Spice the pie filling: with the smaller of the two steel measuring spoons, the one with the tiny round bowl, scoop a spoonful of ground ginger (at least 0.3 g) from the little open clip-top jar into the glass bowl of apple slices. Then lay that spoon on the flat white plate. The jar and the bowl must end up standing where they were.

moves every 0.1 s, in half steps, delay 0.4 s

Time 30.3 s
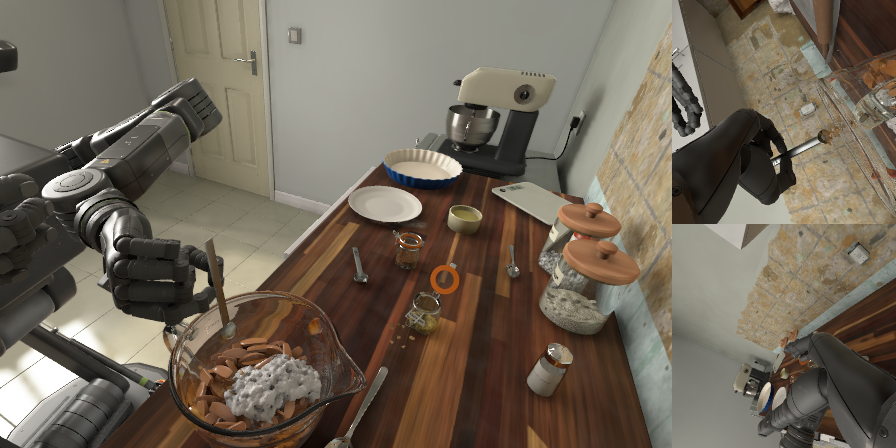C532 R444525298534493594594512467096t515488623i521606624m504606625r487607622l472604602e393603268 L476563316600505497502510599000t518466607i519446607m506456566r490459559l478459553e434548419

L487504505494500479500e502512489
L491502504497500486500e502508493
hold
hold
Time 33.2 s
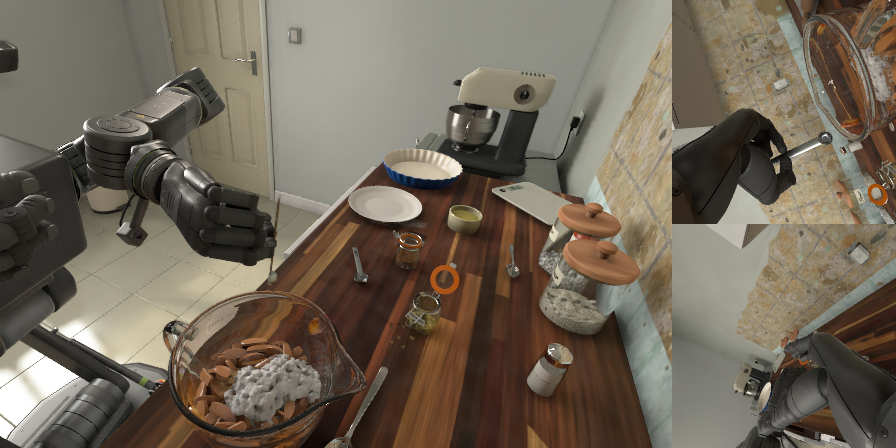C532 R444525299534493594594512467096t515488623i521606624m504606625r487607622l472604602e393603268 L489560335593533519478505597000t518466607i519446608m506456566r490459559l478459553e433545427

L542508572492478529500
L543508576489476528500
L542510578486476526500
L541510581486476525500e505510524
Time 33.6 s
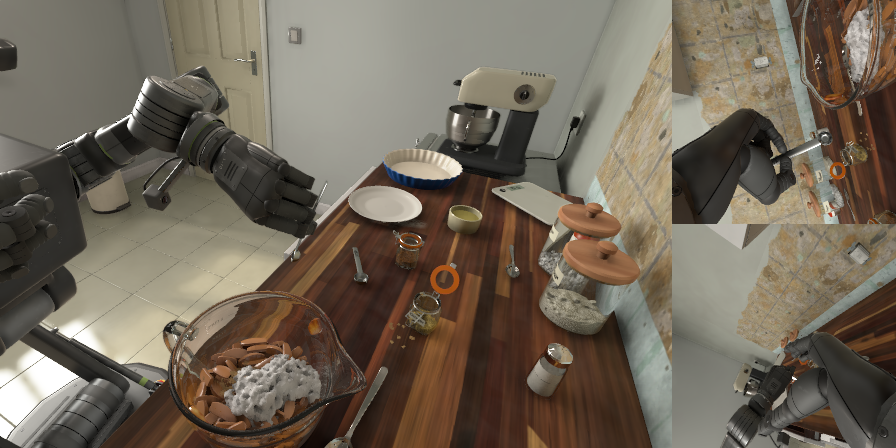C532 R444524299534493594594512467096t515488623i521606624m504606625r487607622l472604602e393603268 L499561348579554529464502593000t518466607i519446608m506456566r490459559l478459553e434545431

L540514583486476525500
R497496503 L539514586485474523500
L538518588484474521500
L535518587482474520500
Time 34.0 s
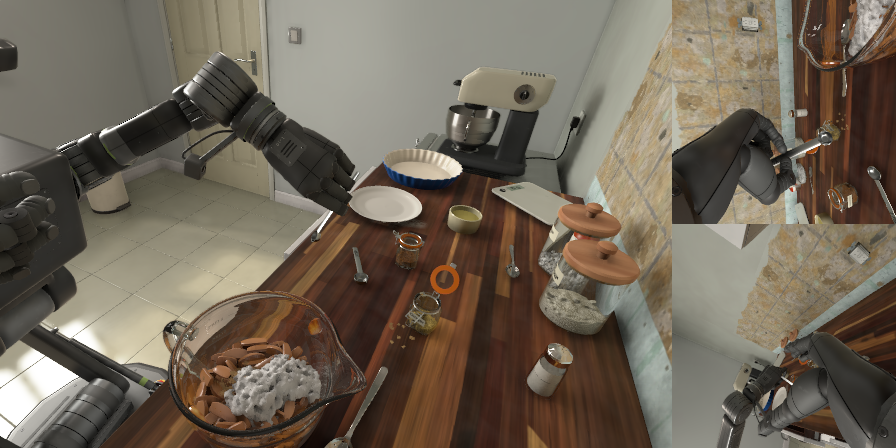C532 R444525299534493594594512467096t515488623i521606624m504606625r487607622l472604602e393603268 L508564365559572536448500585000t518466607i519446608m506456566r490459559l478459553e435548436

L536520591481472518500
L534522590480472516500e502514529
L530522591480472516500
L527522590480470514500
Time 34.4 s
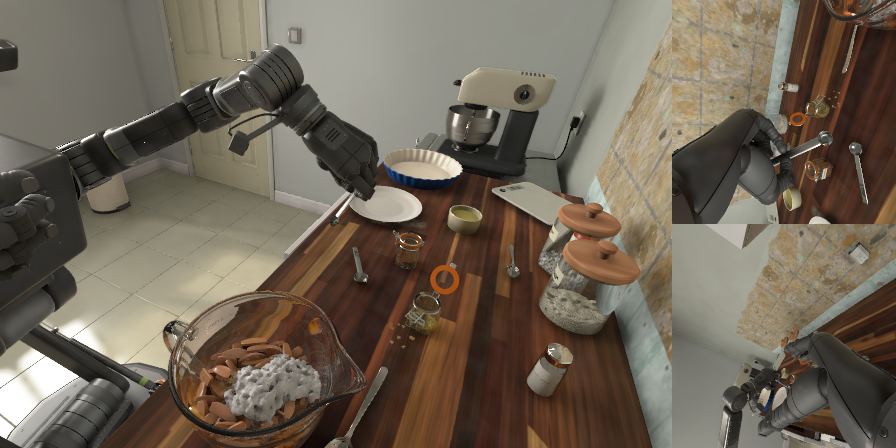C532 R444524299534493594594512467096t515488623i521606624m504606625r487607622l472604602e393603268 L515569383539585536433500574000t518466607i519446608m506456566r490459559l478459553e437551442

L527526590479470512500
L525530589480470510500
L525528589479470508500
L522530588479470506500e498520535
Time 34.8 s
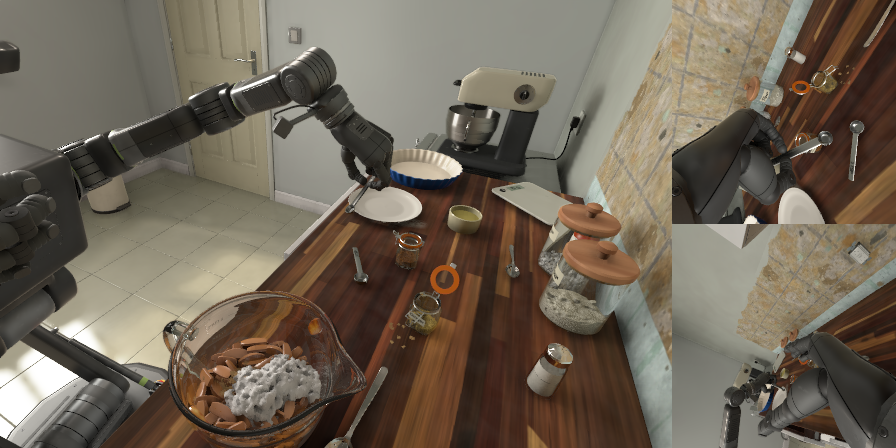C532 R444524299534493594594512467096t515488623i521606624m504606625r487607622l472604602e393603268 L522574402521593529419500558000t518466607i519446608m506456566r490459559l478459553e437555449

L521532584480470503500e494518536
L518536583480470503500
L518538581479468501500
L518538581478468500500
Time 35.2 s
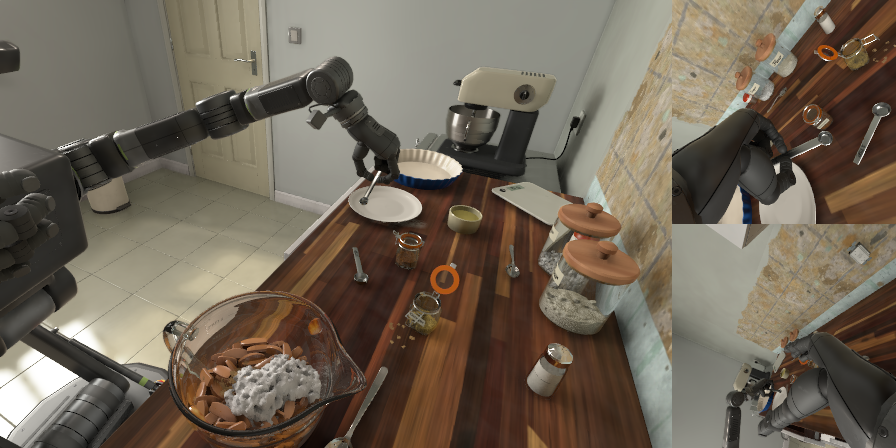C532 R444524299534493594594512467096t515488623i521606624m504606625r487607622l472604602e393603268 L528581420508598517408501538000t518466607i519446608m506456566r490459559l478459553e437560457

L514542578480468499500
L512546572482468498500
L512550570482468498500
L509558565483468496500e487528535
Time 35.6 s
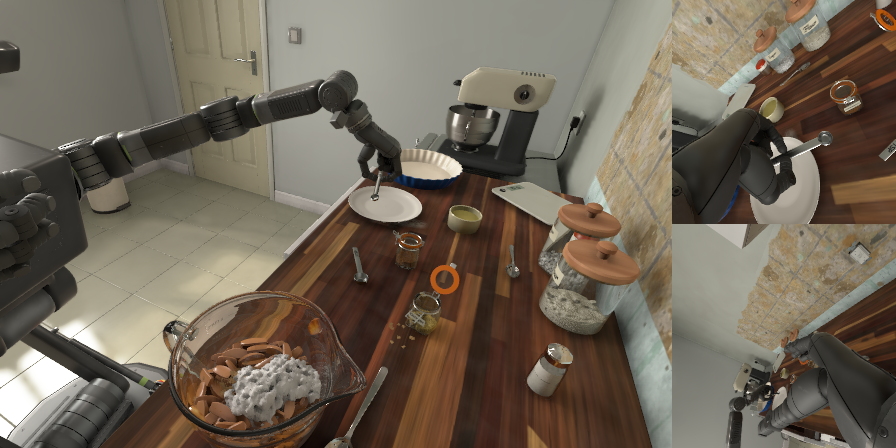C532 R444524299534493594594512467096t515488623i521606624m504606625r487607622l472604602e393603268 L532590437504600502401504515000t518466607i519446608m506456566r490459559l478459553e436565465

L507560557485468495500
L503558542487474494500
L500554528492480495500
L499538515495486498500
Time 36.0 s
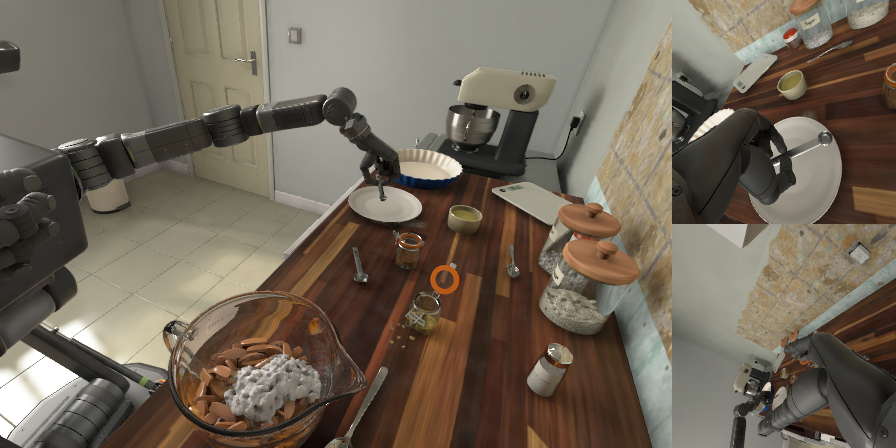C532 R444524299534493594594512467096t515488623i521606624m504606625r487607622l472604602e393603268 L536601453506599489401505490000t518466607i519446608m506456566r490459559l478459553e434572473

L500524506498492501500
L503516501499498503500
L504512500500500504500
L502506499
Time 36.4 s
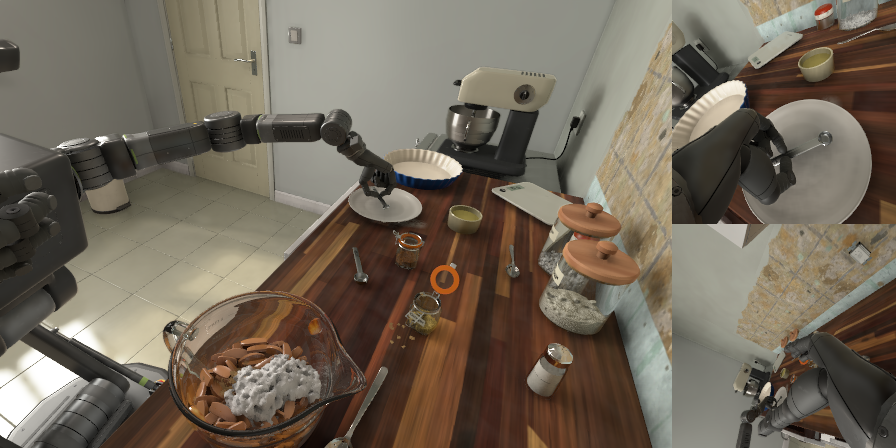C532 R444524299534493594594512467096t515488623i521606624m504606625r487607622l472604602e393603268 L537613461512598483404507472000t518466607i519446608m506456566r490459559l478459553e431578480

hold
hold
hold
hold
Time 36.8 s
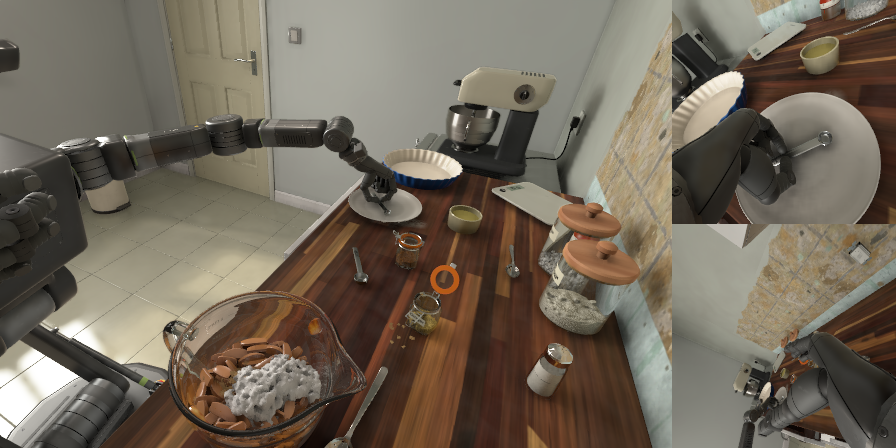C532 R444524299534493594594512467096t515488623i521606624m504606625r487607622l472604602e393603268 L538617462510598482405505470000t518466607i519446608m506456566r490459559l478459553e432580479

hold
L499496498
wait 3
Lt500498499i500501500
Lt500500499i500501500
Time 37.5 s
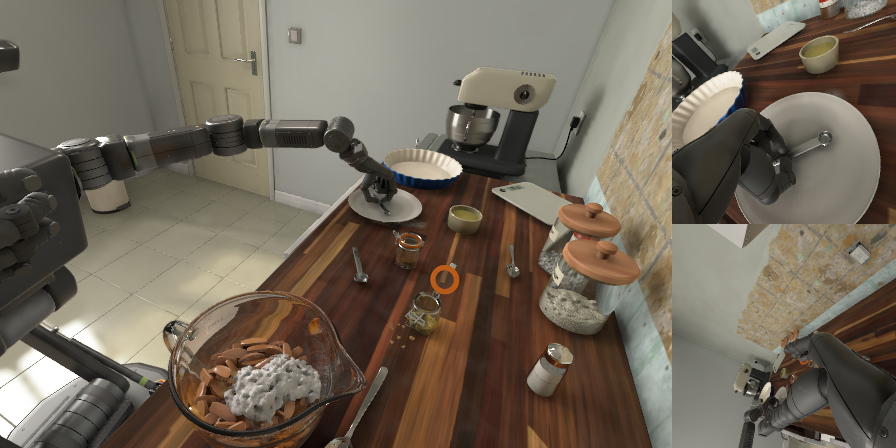C532 R444524299534493594594512467096t515488623i521606624m504606625r487607622l472604602e393603268 L538617462510598482405505470000t518466607i519446608m506456566r490459559l478459553e432580479

Lt500501500i500499500
Lt500502500i500498500
Lt500503500i500497500
Lt500504500i499494500m500500501r500500501l500500501
Lt500504500i499492500m500501504r500501503l501502503
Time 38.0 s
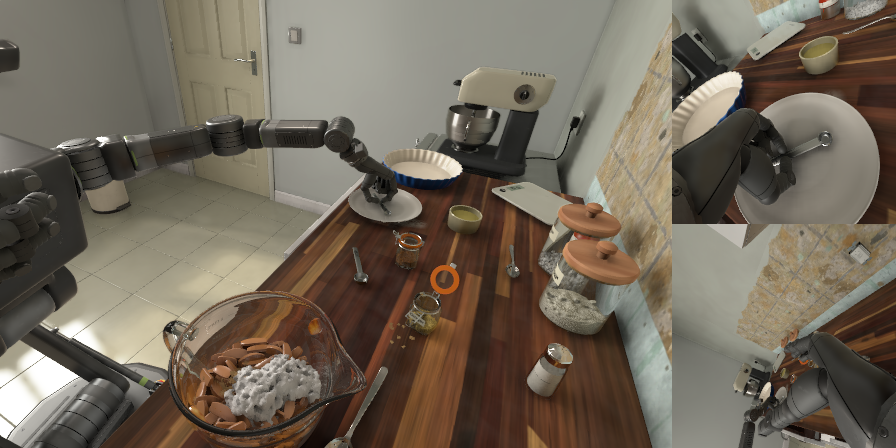C532 R444524299534493594594512467096t515488623i521606624m504606625r487607622l472604602e393603268 L538617461510598482405505470001t518466607i519445609m506456566r490459559l478459553e432580478

Lt500501500m500501505r500501505l501501504
Li500497499m500500505r500501505l501501504
Lm500500504r500500502l500500502
L497492499r500500502l500500502
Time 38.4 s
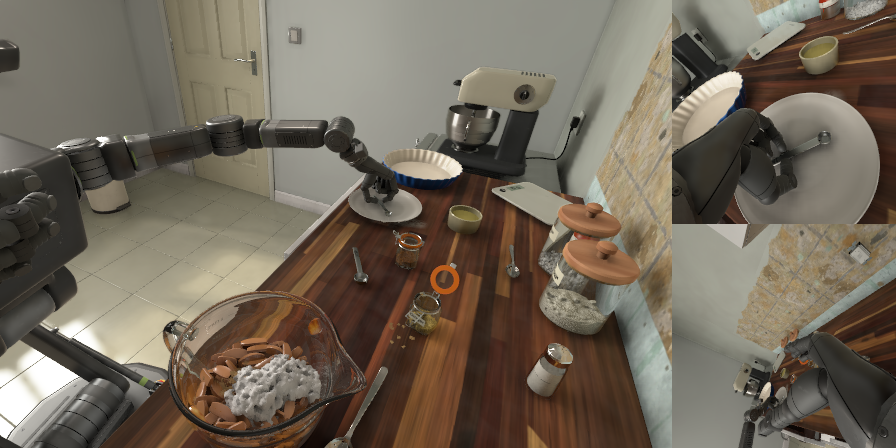C532 R444524299534493594594512467096t515488623i521606624m504606625r487607622l472604602e393603268 L538617461510598482405505470006t518470607i519442608m506456567r490459559l478459554e432580478

L497482499
L496468500
L493456503
L487444511
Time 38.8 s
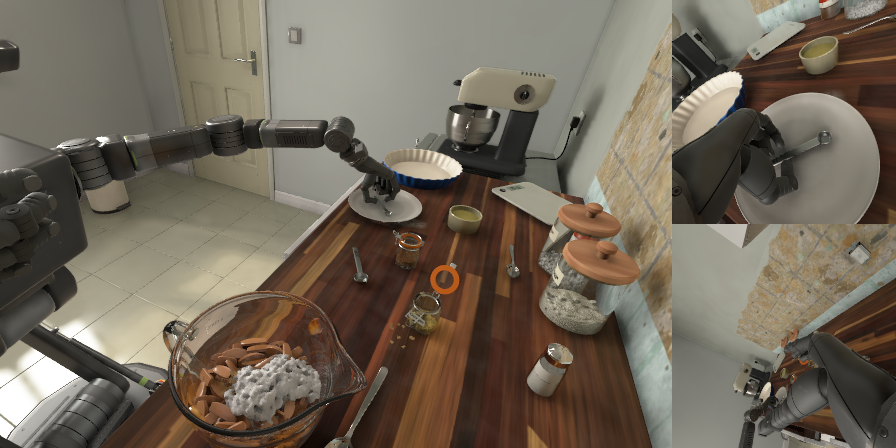C532 R444524299534493594594512467096t515488623i521606624m504606625r487607622l472604602e393603268 L538617461510598482405505470010t518471607i518436608m506456573r490460565l479461558e432580478

L477436524
L470436528e482470520
L472442528
L478454521
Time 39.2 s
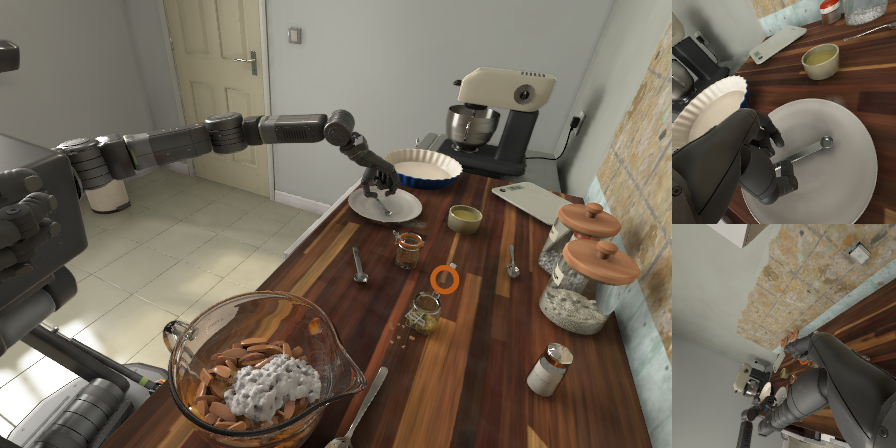C532 R444524299534493594594512467096t515488623i521606624m504606625r487607622l472604602e393603268 L538612462510598482405505470010t518471607i518436607m506457574r490460566l478461560e432578478

L484470515
L490480508
hold
hold
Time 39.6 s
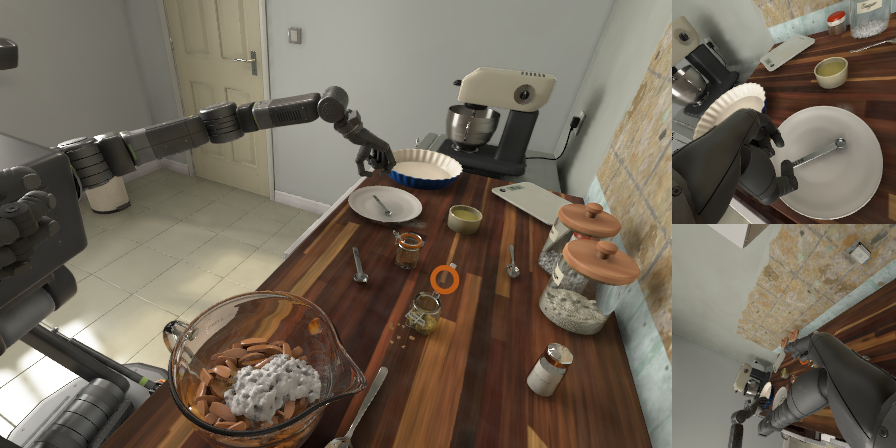C532 R444524299534493594594512467096t515488623i521606624m504606625r487607622l472604602e393603268 L533599467511598482405505470010t518471607i518436607m506457574r490460566l478461560e428572482

hold
hold
hold
hold
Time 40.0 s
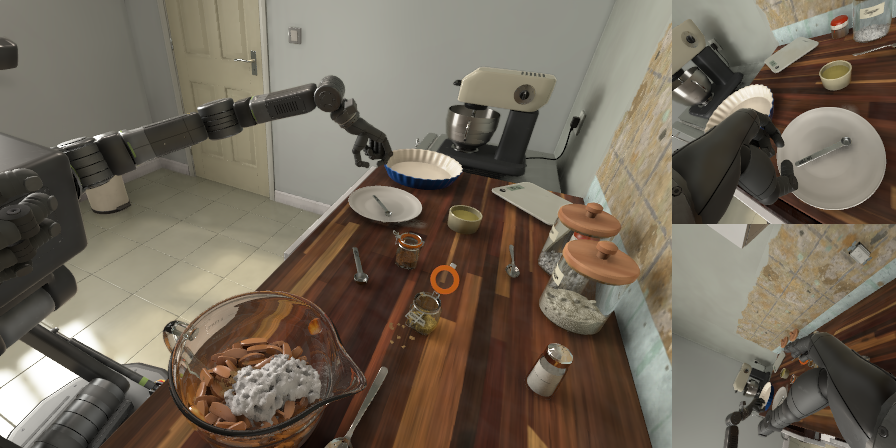C532 R444524299534493594594512467096t515488623i521606624m504606625r487607622l472604602e393603268 L531595469510598482405505470010t518471607i518436607m506457574r490460566l478461560e427571483

hold
hold
hold
hold
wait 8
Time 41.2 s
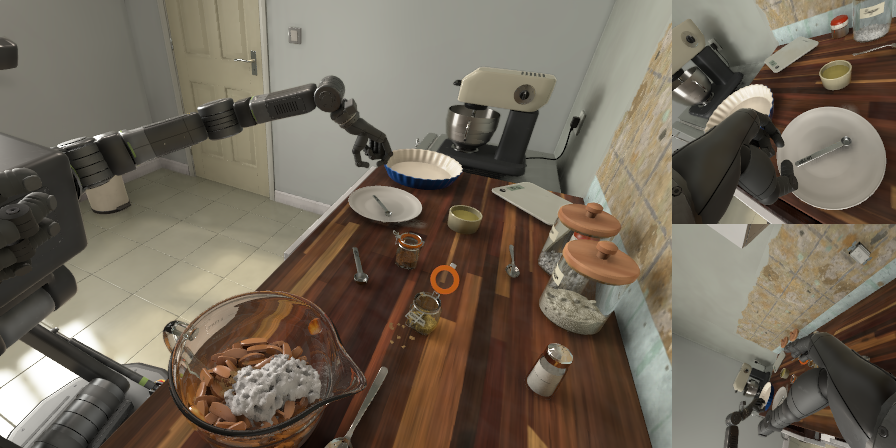C532 R444524299534493594594512467096t515488623i521606624m504606625r487607622l472604602e393603268 L531595469510598482405505470010t518471607i518436607m506457574r490460566l478461560e427571483

done
